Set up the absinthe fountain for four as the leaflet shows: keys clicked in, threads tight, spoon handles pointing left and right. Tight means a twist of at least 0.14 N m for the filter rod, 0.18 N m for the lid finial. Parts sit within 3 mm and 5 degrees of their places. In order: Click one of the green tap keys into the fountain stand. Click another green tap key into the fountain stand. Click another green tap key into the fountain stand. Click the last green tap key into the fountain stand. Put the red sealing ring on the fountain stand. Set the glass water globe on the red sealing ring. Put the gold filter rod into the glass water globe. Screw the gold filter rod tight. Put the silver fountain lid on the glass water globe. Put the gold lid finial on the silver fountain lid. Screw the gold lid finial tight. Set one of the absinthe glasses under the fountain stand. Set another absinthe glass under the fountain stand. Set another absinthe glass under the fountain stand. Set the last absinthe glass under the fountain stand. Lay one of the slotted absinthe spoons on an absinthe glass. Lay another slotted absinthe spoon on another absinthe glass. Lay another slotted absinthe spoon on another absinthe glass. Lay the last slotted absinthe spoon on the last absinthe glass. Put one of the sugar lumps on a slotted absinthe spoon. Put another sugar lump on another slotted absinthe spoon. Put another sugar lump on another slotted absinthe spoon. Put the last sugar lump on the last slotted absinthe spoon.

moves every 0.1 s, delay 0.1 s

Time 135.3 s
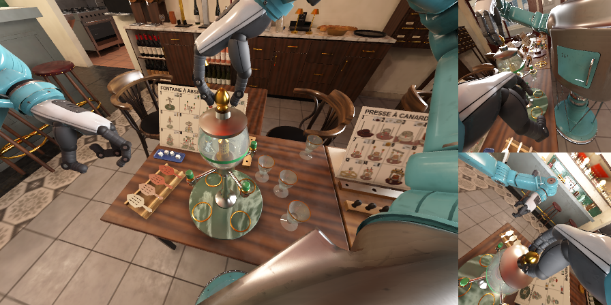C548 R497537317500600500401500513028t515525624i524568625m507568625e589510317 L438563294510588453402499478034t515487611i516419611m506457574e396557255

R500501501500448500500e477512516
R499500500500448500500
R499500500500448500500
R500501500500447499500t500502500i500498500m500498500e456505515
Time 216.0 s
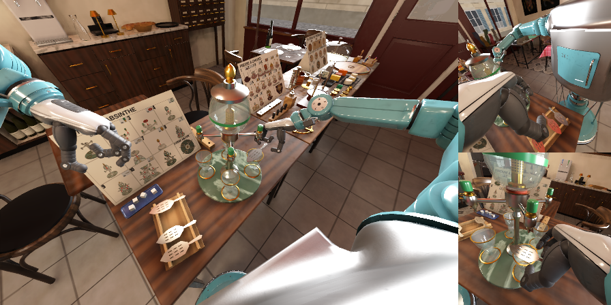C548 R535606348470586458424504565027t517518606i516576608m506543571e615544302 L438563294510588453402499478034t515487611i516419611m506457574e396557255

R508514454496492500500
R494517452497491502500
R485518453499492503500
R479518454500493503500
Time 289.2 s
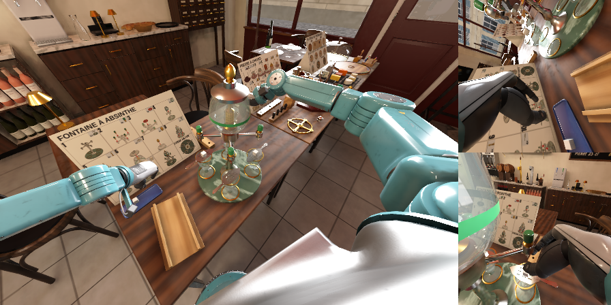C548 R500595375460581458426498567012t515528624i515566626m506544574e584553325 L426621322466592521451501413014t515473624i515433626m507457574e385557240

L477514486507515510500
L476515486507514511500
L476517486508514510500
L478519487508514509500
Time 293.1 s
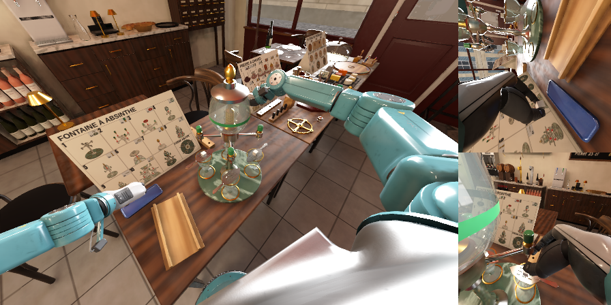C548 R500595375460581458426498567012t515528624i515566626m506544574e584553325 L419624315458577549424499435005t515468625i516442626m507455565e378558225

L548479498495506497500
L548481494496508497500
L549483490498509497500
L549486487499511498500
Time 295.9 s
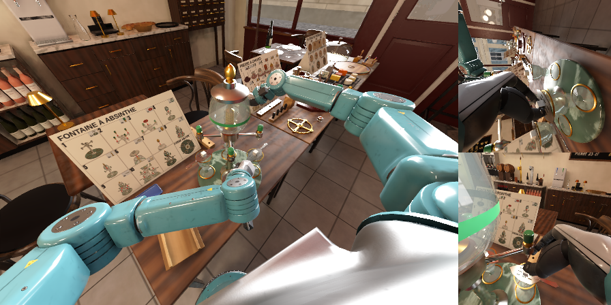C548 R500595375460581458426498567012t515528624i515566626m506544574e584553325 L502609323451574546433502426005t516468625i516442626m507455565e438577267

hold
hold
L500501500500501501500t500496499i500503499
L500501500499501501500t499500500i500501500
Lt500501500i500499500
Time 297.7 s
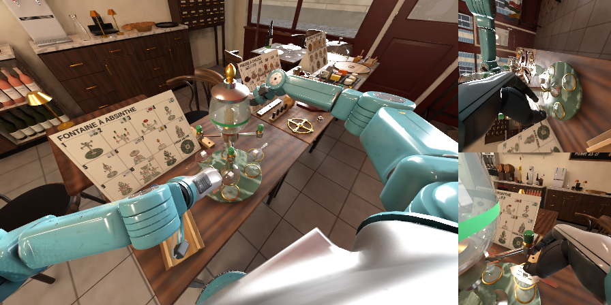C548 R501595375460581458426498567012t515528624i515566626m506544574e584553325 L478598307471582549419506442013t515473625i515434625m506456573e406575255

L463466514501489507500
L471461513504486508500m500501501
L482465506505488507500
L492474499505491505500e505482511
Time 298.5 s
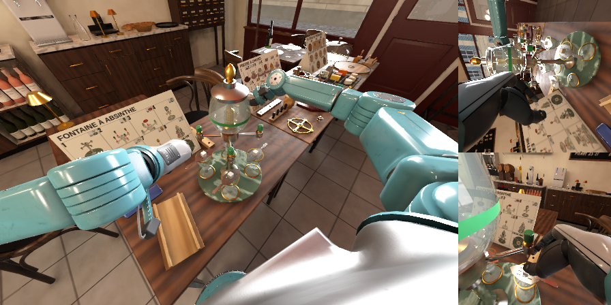C548 R500595375460581458426498567012t515528624i515566626m506544574e584553325 L462577311452574546433502426013t515473625i515434625m506457574e400560257

R507500506
R513500513
R518499518
R521496519
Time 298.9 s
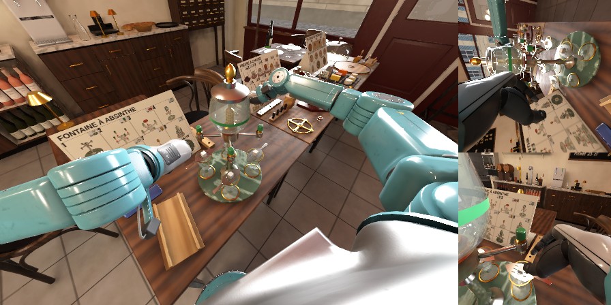C548 R504595379460581458426498567012t515528624i515566626m506544574e584553325 L462577312451574546433502426013t515473625i515434625m506457574e400560257

R527489517
R533482514e504488500
R536478513
R534478512
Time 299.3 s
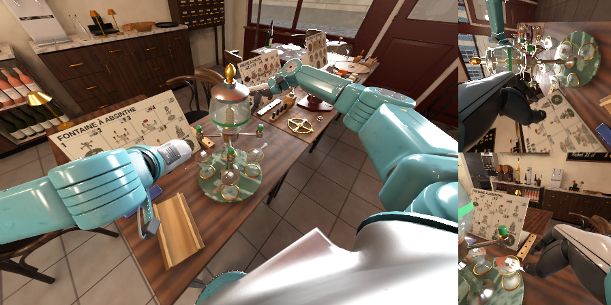C548 R516589386459581458426498567012t515528624i515566626m506544574e583551326 L462578312451574546433502426013t515473625i515434625m506457574e400560257

R527483509
R519488506
R511493504
hold
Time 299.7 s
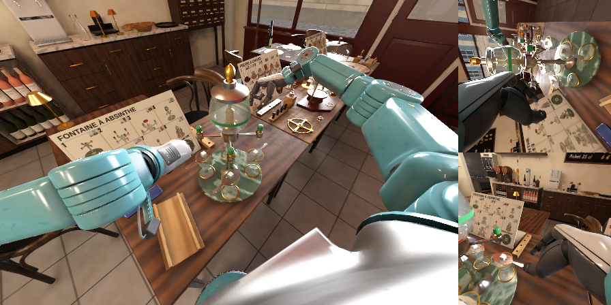C548 R527583389459581458426498567012t515528624i515566626m506544574e584548326 L462578312451574546433502426013t515473625i515434625m506457574e400560257

hold
hold
hold
hold
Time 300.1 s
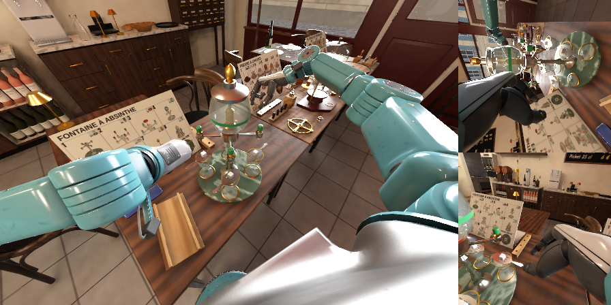C548 R527583390460581458426498567012t515528624i515566626m506544574e583547327 L462578312451574546433502426013t515473625i515434625m506457574e400560257

hold
hold
hold
hold
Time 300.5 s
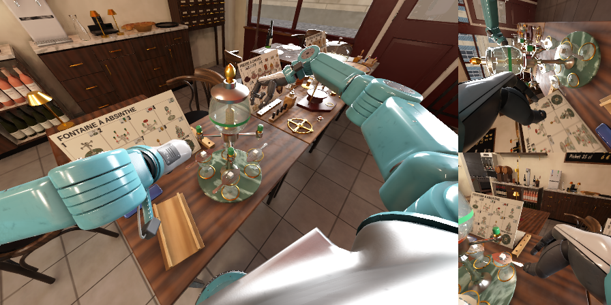C548 R527583390460581458426498567012t515528624i515566626m506544574e583547327 L462578312451574546433502426013t515473625i515434625m506457574e400560257

done
